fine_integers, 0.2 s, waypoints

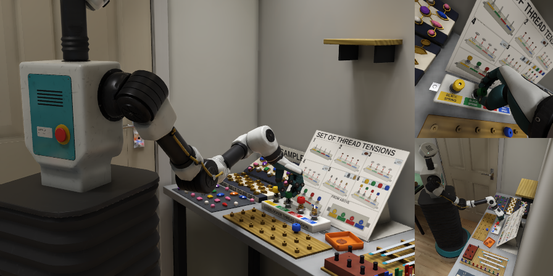R 623 -314 80, 0 0 -100, 72 -69 0, 17, tips 13 30 124, 23 61 125, 6 64 125, -10 43 56, -22 42 51. Base. Camera -954 -917 617, 85 49 -20, 50 -87 -1
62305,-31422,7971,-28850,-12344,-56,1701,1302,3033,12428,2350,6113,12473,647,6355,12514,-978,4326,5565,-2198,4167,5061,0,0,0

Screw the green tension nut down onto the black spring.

62264,-31402,8114,-28880,-12259,-62,419,1349,2979,12428,2351,6167,12473,640,6407,12515,-988,4349,5551,-2166,4168,5059,6,8,2
